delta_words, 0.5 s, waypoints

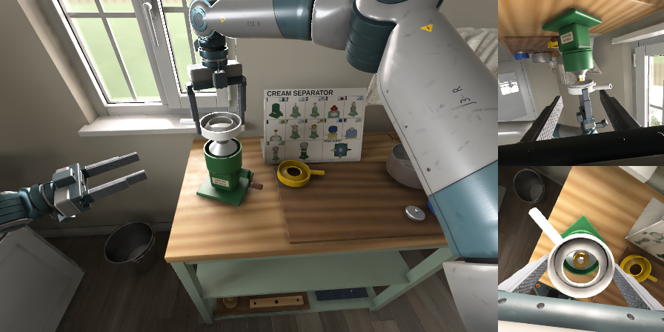R -84 313 538, 0 100 -1, 91 1 41, 123. L -293 358 398, 83 0 56, -56 0 83, 76. Base. Camera 579, 0 67 75, 100 0 0

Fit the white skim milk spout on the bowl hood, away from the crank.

R down 54 tipaway 0 close 10 L right 0 tipleft 1 B500500500
